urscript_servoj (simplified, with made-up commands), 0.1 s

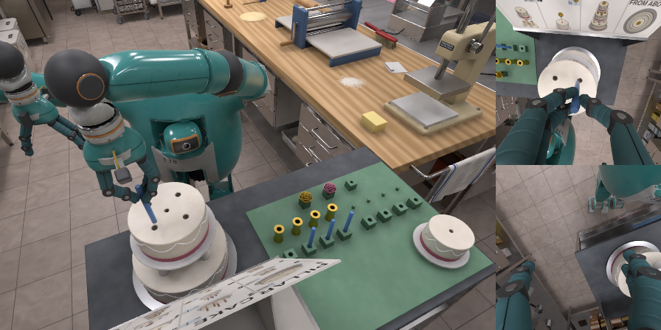R joints 108 96 -56 127 131 -107 -26, 260 -279 297, 0 0 -100, 0 100 0, 126, tips 0 -75 146, 12 74 147, -12 74 147. L joints 133 19 -88 33 -58 112 -25, 492 -16 367, -1 4 -100, 36 -93 -4, 0, tips 0 9 146, 12 -9 147, -12 -4 147. Torso joints 486. Base. Camera 854 168 786, -71 4 -71, 8 100 -2
right: servoj([1.8799, 1.6705, -0.9828, 2.2166, 2.2812, -1.8698, -0.4463])
right: rq_move(0)
right: set_thumb([0.000, -0.075, 0.146])
right: set_index([0.012, 0.074, 0.147])
right: set_middle([-0.012, 0.074, 0.147])
left: servoj([2.3179, 0.3377, -1.5434, 0.5739, -1.0158, 1.9507, -0.4294])
left: rq_move(255)
left: set_thumb([0.000, 0.009, 0.146])
left: set_index([0.012, -0.009, 0.147])
left: set_middle([-0.012, -0.004, 0.147])
set_torso([0.486])
set_base([0.000, 0.000, 0.0000])

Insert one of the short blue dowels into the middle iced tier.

right: servoj([1.8787, 1.6731, -0.9826, 2.2169, 2.2816, -1.8687, -0.4486])
left: servoj([2.3115, 0.3303, -1.5429, 0.5811, -1.0178, 1.9359, -0.4199])
left: set_thumb([0.000, 0.006, 0.145])
left: set_index([0.012, -0.005, 0.146])
left: set_middle([-0.012, -0.003, 0.146])
